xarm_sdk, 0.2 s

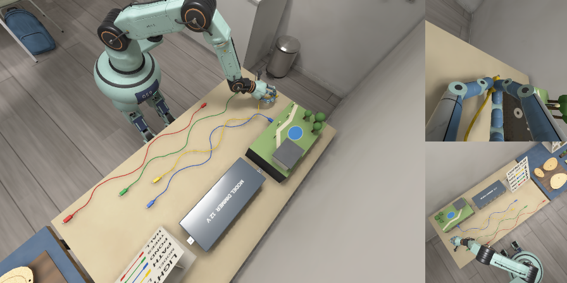R 564 427 57, 57 67 -47, 81 -38 45, 5, tips 0 -14 146, 4 2 145, -11 8 146. Base. Camera 760 -341 880, -26 37 -89, 74 67 6
arm.set_servo_cartesian([563.5, 427.5, 57.0, 136.0, -49.6, 101.3])
arm.set_gripper_position(33)
arm.move_thumb(0.0, -13.9, 145.9)
arm.move_index(4.0, 2.0, 144.7)
arm.move_middle(-11.2, 8.1, 146.1)
base.move(0.0, 0.0, 0.0)

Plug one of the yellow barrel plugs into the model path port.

arm.set_servo_cartesian([573.1, 403.6, 61.2, 135.0, -50.3, 86.6])
arm.set_gripper_position(0)
arm.move_thumb(0.0, -2.1, 140.0)
arm.move_index(-6.0, -4.0, 137.7)
arm.move_middle(2.7, -3.8, 136.2)
base.move(0.0, -0.1, 0.0)
